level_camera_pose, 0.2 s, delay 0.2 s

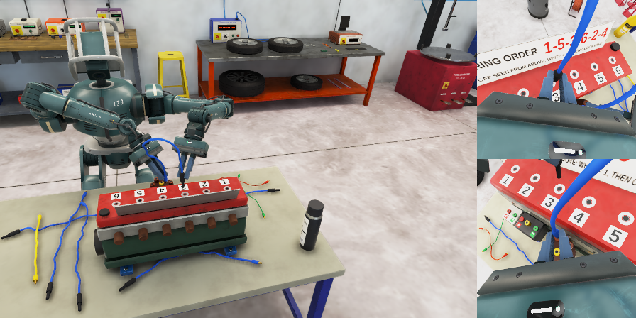R -242 708 965, 60 72 -35, -51 1 -86, 11. L -153 649 892, -19 71 -68, -96 0 27, 13. Base. Camera 954, 3 54 84, 100 -5 0
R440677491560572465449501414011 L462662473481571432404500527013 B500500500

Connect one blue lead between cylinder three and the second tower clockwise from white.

R441678491561571465449501414000 L462664471481571432404501527000
